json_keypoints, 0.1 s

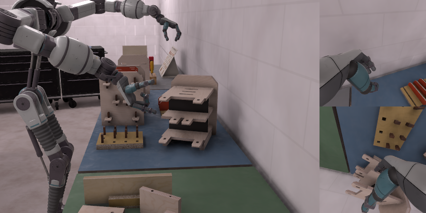R 616 -613 224, 93 -36 1, 6 12 -99, 84, tips 22 -13 152, 23 129 153, 8 55 96. L 811 356 416, -1 -47 -88, -100 2 -1, 42, tips 21 -27 153, 34 -89 154, 9 -89 154. Base. Camera 549 -2011 565, 7 96 -26, 100 -7 -1
{"right": {"points": [504.1, -570.1, 222.9, 612.9, -619.6, 275.9, 619.3, -606.8, 173.0], "thumb": [22.0, -12.5, 152.3], "index": [23.0, 128.8, 153.2], "middle": [8.0, 54.7, 96.1]}, "left": {"points": [812.2, 412.5, 521.5, 780.6, 356.6, 415.5, 842.4, 355.2, 415.9], "thumb": [21.0, -26.6, 153.3], "index": [33.8, -89.0, 154.4], "middle": [9.5, -88.8, 154.1]}, "base": [0.0, 0.0, 0.000]}

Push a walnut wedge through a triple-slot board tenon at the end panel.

{"right": {"points": [504.2, -570.2, 222.9, 613.0, -619.7, 276.7, 619.5, -606.7, 172.2], "thumb": [22.0, -13.9, 152.1], "index": [22.2, 129.4, 153.0], "middle": [8.7, 54.3, 93.3]}, "left": {"points": [812.3, 412.5, 521.5, 780.5, 356.7, 415.4, 842.7, 355.2, 415.8], "thumb": [21.1, -26.6, 153.3], "middle": [9.7, -88.6, 154.8]}, "base": [0.0, 0.1, 0.000]}
